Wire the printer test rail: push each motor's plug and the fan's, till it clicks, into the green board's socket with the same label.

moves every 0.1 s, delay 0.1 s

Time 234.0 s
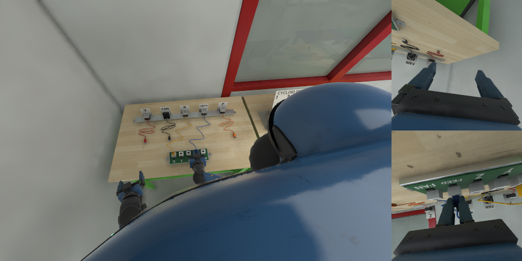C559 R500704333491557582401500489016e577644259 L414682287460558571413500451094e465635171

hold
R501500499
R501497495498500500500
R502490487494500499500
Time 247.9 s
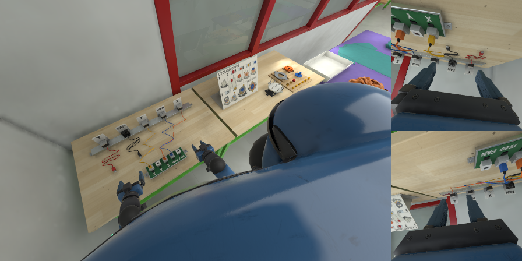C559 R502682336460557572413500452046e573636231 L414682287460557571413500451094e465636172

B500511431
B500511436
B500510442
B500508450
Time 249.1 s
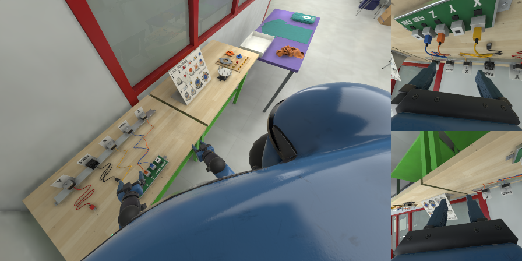C559 R502682336460557572413500452046e573636231 L414682287460558571413500451094e465636171

L487503501494496494460
L478506502490494489460
L472508503485492485460
L469508504483490483470
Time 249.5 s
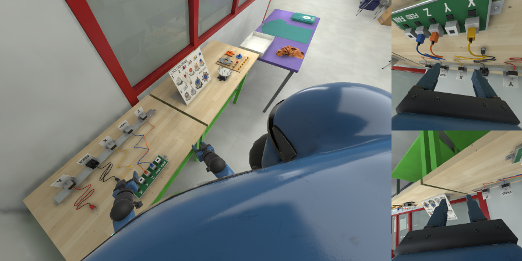C559 R502682336460557572413500452046e573636231 L407684288463570561417505445069e468640180

L468509503482490482500
L467509502482490482500
L467508502482489482500
L468509502482489482500
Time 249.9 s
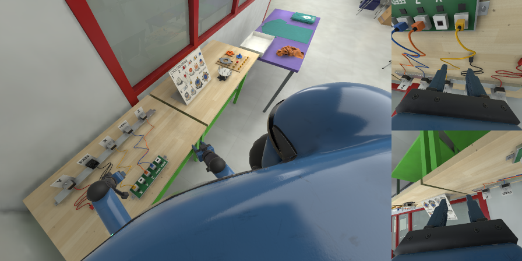C559 R502682336460557572413500452046e573636231 L393688289478591535428510431046e459650206

L470510502482489482500
L473515501481489482500
L476520501482490482500
L482523500483490483500
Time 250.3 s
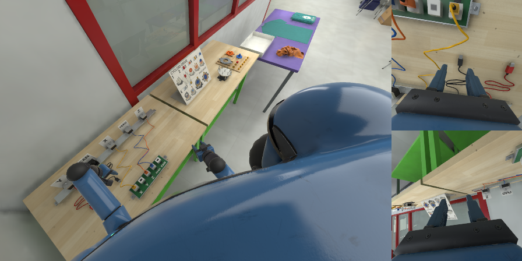C559 R502682336460557572413500452046e573636231 L380694290502600507443507418046e438651229

L487523500485491485500
L492517499489494489500
L496510499494496494500
L499504499497498498500
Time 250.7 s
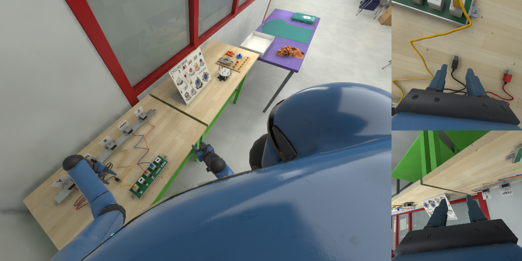C559 R502682336460557572413500452046e573636231 L375703290523597489454501411046e422645242

hold
hold
hold
L501504501498501496500
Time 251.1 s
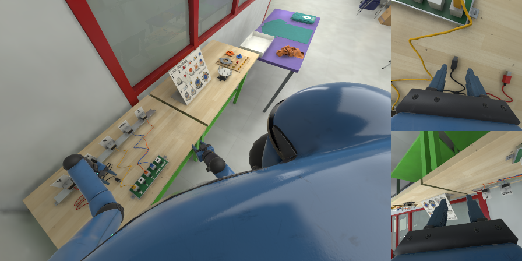C559 R502682336460557572413500452046e573636231 L375703290524596487455500411046e420644244

L503509502496502492486
L503513502494502489500
L504515502493502487500
L503513502494502488500
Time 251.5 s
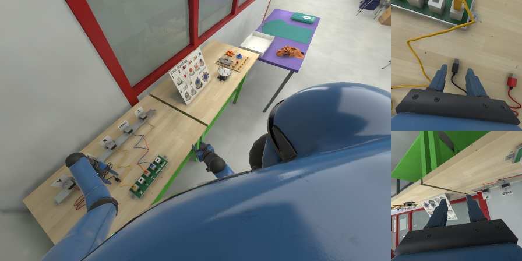C559 R502682336460557572413500452046e573636231 L376708290537591480453499412040e415641249

L502511501496502491500
L502510499498501495500
L501510499499501498500
L501506500499501499500
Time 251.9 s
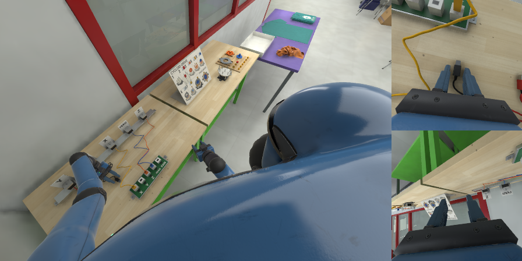C559 R502682336460557572413500452046e573636231 L377713290547584474451500413032e406633256

hold
L500500500
L500500500500500500468
hold
hold
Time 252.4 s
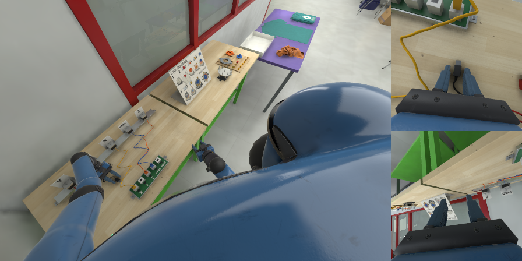C559 R502682336460557572413500452046e573636231 L377714290547584473450500413032e404631259

hold
hold
hold
hold
hold
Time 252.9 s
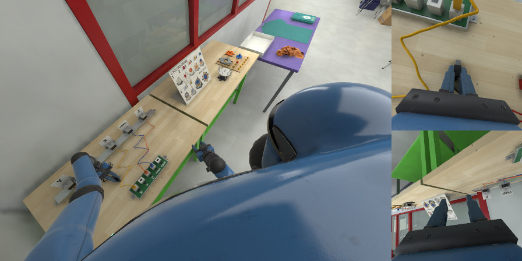C559 R502682336460557572413500452046e573636231 L377714291547584473450500413016e404631259

L502495501503500504500
L504489502505500508500
L507484502507500511500
L508481503508500513500
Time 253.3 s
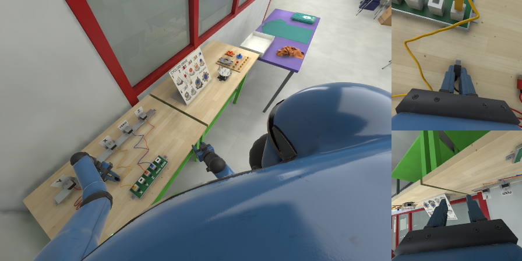C559 R502682336460557572413500452046e573636231 L378711291540589477450500413016e410637253

L510479503508500514500
L512474505509500516500
L514468507511501517500
L520465509512501518500
